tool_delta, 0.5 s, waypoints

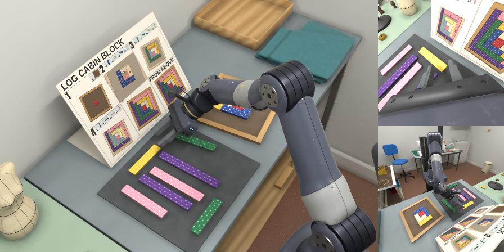R -105 1025 852, -73 65 -24, -31 1 95, 37. Base. Camera 1083, -1 75 66, 100 2 0

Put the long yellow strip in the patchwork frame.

R532470552550491451500 B500500500
